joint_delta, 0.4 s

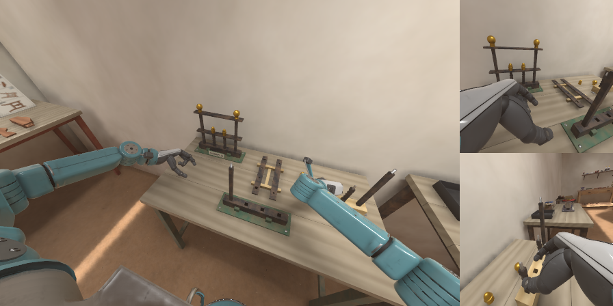R joints 55 16 -68 76 -7 -96 157, 626 -188 153, 73 1 -68, 2 -100 0, 25, tips 15 18 124, 15 75 126, 6 43 74. L joints 29 73 -43 90 126 -31 -8, 486 344 177, 0 -71 -71, -100 0 0, 36, tips 15 -11 124, 15 -82 125, 6 -43 75. Torso joints 334. Base. Head 21 42. Camera 138 30 656, 70 26 -67, 35 -94 0

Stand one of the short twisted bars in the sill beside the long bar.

R501495504488500501502499t500500500i500500500m500500500 L500500500500500500500499t500500500i500500500m500500500
